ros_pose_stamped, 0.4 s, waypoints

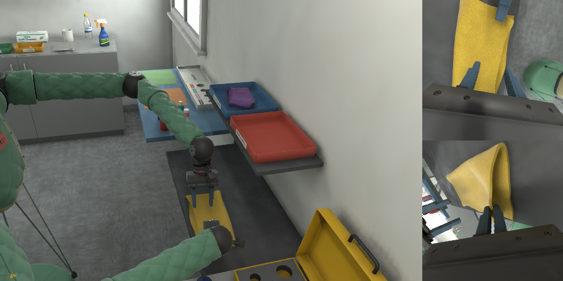R 792 -356 842, 9 71 -70, -8 -69 -72, 7. L 799 -236 888, -4 -29 -96, -100 10 1, 50. Base. Camera 541 -1168 1767, 24 81 -53, 96 -27 4
right_pose: {position: {x: 0.7916, y: -0.3556, z: 0.8422}, orientation: {x: -0.920, y: 0.057, z: -0.025, w: 0.387}}
right_gripper: {position: 0.0073}
left_pose: {position: {x: 0.7991, y: -0.2364, z: 0.8884}, orientation: {x: 0.666, y: -0.731, z: 0.096, w: 0.112}}
left_gripper: {position: 0.0498}
base: {forward: 0.0000, left: 0.0000, turn_left: 0.000}

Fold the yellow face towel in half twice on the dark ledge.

right_pose: {position: {x: 0.7880, y: -0.3586, z: 0.8338}, orientation: {x: -0.920, y: 0.057, z: -0.025, w: 0.388}}
right_gripper: {position: 0.0046}
left_pose: {position: {x: 0.7993, y: -0.2365, z: 0.8886}, orientation: {x: 0.666, y: -0.731, z: 0.096, w: 0.112}}
